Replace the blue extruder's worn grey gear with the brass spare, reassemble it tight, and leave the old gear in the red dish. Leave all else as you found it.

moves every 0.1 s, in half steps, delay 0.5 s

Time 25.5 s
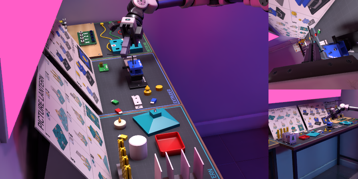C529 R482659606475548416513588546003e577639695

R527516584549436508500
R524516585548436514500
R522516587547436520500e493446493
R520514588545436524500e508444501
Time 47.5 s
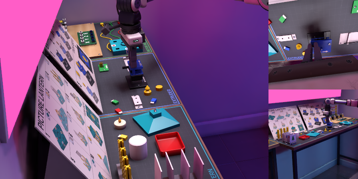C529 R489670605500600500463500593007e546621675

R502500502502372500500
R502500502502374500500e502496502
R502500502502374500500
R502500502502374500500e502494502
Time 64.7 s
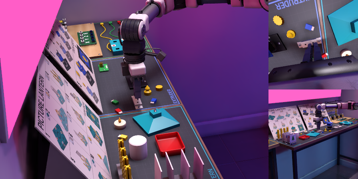C529 R492682572500600500515500401007e531624652

R500518502
R500514502
R500510500
R500508500
hold
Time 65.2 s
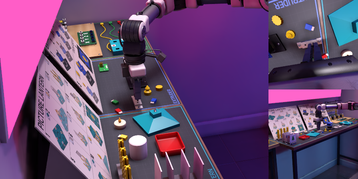C529 R492683572500600500516500401007e532625652

hold
R500504500500500500510
R500504500500500500506
hold
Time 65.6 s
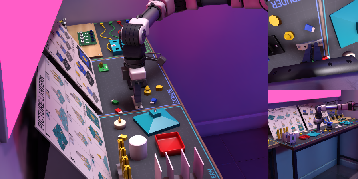C529 R492685572500600500515500401007e532627652

hold
R500492500500506500500
R500478500500520500500
R500464500500544500500
R500456500500572500500e498482500
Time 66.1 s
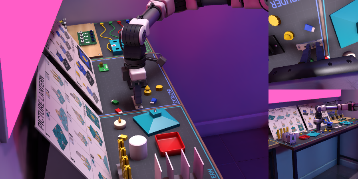C529 R492686572500600500516500401017e532627652

R500452502500594500500e496476497
R500450502500608498500e498478500
R498456510500612498500e503482509
R498464522498614500500e507486517
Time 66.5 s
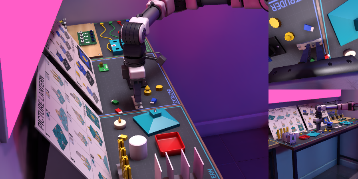C529 R492683572500600500507500400017e532627652

R498476536500614500500e512492526
R497484544500614500500e515500531
R494492550500614500500e518500536
R493492554500614500500e522500540
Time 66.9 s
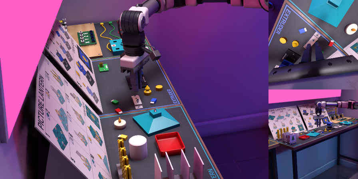C529 R492674572500600500444500417013e531623652

R495492554500614498500e520498536
R495492554500614498500e519500532
R495492552500614500500e523502534
R495494554500614500500e523502534
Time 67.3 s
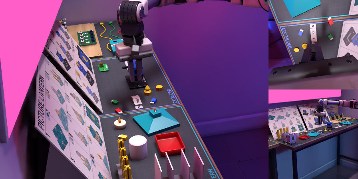C529 R491669579500600500402500481013e533621657

R495492554498614500500e525500535
R493494554500614500500e523498532
R493490552500614500500e523496530
R495494552500614500500e524504528
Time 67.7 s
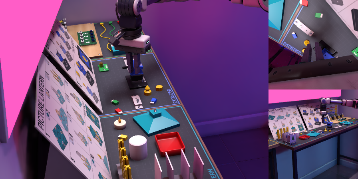C529 R490668590500600500417500556013e538621664

R495488554500614500500e522498526
R495494552500614500500e522502526
R495496552500612500500e524502526
R494496548498612500500e521500522
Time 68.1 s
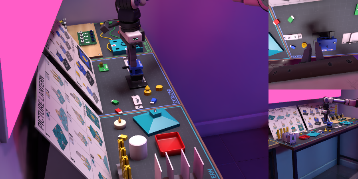C529 R489666601500600500481500598013e542621671

R496504536500602500500e519502519
R499520520500588500500e511514510
R499526506500562500500e504514503
R500524500500538500500
